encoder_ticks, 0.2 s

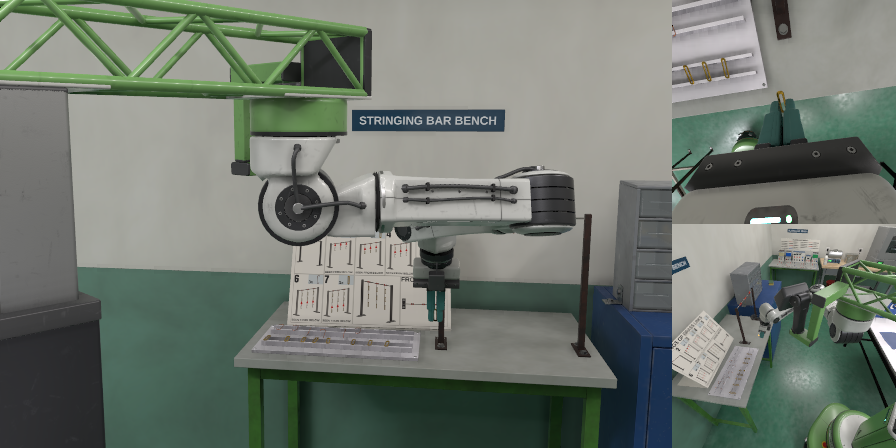R joints 43 91 -104 124 72 -69 -133, 814 111 938, 19 14 -97, 62 -79 1, 7. Torso joints 424. Base. Camera -325 -743 1337, 69 71 -14, 71 -70 0
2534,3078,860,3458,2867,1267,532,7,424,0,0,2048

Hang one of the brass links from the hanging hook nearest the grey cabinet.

2630,3049,842,3514,2743,1339,532,0,429,0,0,2048
